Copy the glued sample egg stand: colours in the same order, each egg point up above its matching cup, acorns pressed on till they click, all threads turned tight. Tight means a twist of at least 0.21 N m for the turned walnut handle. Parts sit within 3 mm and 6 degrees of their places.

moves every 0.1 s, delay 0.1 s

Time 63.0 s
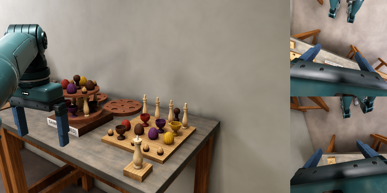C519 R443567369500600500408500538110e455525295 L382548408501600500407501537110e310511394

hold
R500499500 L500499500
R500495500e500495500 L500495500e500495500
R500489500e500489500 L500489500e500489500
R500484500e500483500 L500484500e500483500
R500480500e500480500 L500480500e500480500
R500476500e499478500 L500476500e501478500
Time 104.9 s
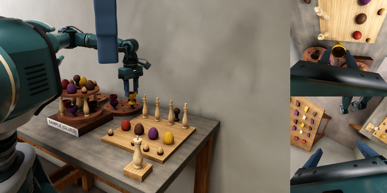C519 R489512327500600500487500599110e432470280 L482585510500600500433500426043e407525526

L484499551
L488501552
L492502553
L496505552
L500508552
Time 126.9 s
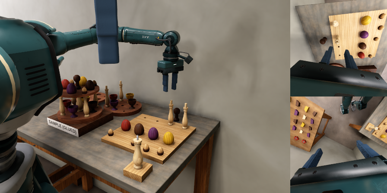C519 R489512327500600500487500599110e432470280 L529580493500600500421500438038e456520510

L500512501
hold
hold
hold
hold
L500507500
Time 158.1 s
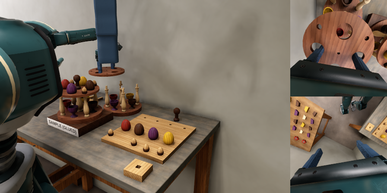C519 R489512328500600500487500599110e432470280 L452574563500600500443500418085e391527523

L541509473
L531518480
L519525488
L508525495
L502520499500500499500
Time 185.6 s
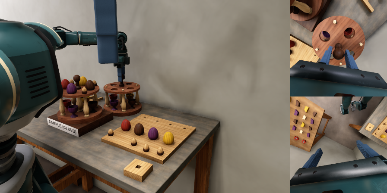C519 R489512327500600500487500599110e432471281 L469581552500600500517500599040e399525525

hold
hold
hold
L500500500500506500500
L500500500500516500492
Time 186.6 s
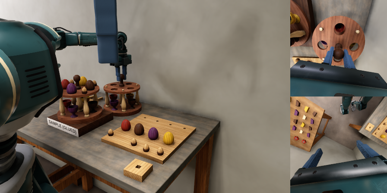C519 R489512328500600500487500599110e432471281 L469581552500600500583500556030e399526525

L500500499500553500500
L500500500500553501500
L500500500499553501500
L499500500500553501500
L499500500500553501500
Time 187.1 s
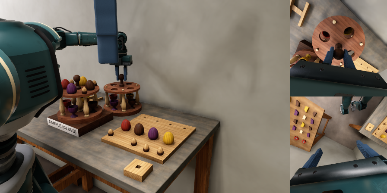C519 R489512327500600500487500599110e432471281 L469581552501600500593500462030e398525525

L499500500500553501500
L500500500500553501500
L500500500500553501500
L500500501500553500500
L500500501500553500500
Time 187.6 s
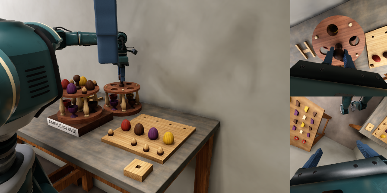C519 R489512327500600500487500599110e432471281 L469581552500600500520500402030e399525525

L500500500500553500500
L500500500500553500500
L500500500500553500500
L500500500500553500500
L500500500500553500500
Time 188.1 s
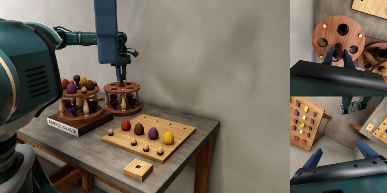C519 R489512327500600500487500599110e432471281 L469581552500600500430500429030e399525525

L500500500500553500500
Re500499500 L500500500500553500500e500504500
L500499500500553500500
L500499500500556501500
L500499500500555501500
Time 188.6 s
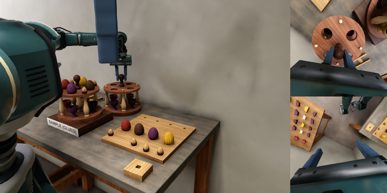C519 R489512328500600500487500599110e432471281 L469582552500600500402500519030e399526525

L500499500500553500500
L500499500500547500500
L500499500500537500500
L500499500500523501500
L500499500500510501500
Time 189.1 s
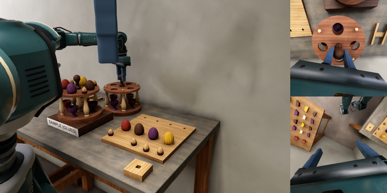C519 R489512328500600500487500599110e432471281 L469582552500600500441500581030e399525525

hold
hold
L499499500501500500510
hold
L500500500500500500500
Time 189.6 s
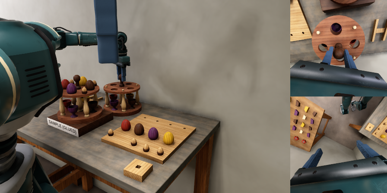C519 R489512327500600500487500599110e432471281 L469581552500600500443500582040e398525525

hold
L500501500500498500500
L500500500500489500500
L500500500500478500500
L500500500500464500500
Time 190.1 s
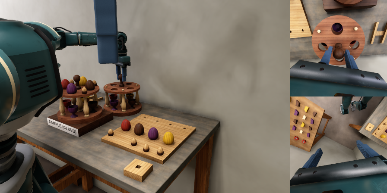C519 R489512327500600500487500599110e432471281 L469581552500600500430500572040e399525525

L500500500500453500500
L500500500500448500500
L500500500500447500500
L500500500501447500500
L500500500501447500500
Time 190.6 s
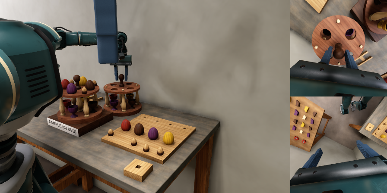C519 R489512327500600500487500599110e432471281 L469581552500600500401500487040e399525525

L500500500500447499500
L500500500500447499500
L500499500500447500500
L500500500500447500500
L500500500501447500500
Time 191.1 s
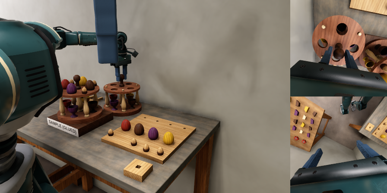C519 R489512327500600500487500599110e432471281 L469581552500600500456500410040e399525525

L500500500501447500500
L500500500500447500500e499503500
L500500500500447500500
L500500500500447500500
L500500500501447500500
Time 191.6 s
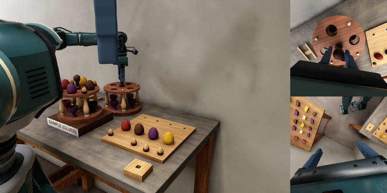C519 R489512327500600500487500599110e432471281 L469581552500600500551500414040e399526525

L500500500501448500500
L500500500501448499500
L500500500500447499500
L500500500500447500500
L500500500500447500500
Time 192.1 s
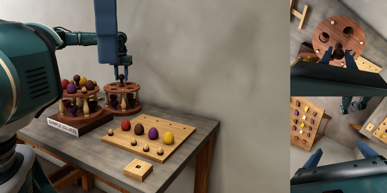C519 R489512327500600500487500599110e432471281 L469581552500600500600500494040e399525525

L500500500500447500500
L500500500500447500500
L500500500500447500500
L500500500500447500500
L500500500501448500500
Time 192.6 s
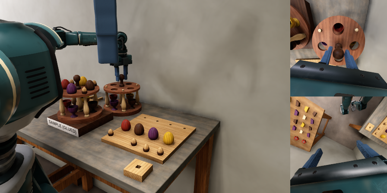C519 R489512327500600500487500599110e432471281 L469581552500600500560500580040e399525525

L500500500501458500500
L500500500500470500500
L500500500500484500500
L500500500500494500500
hold
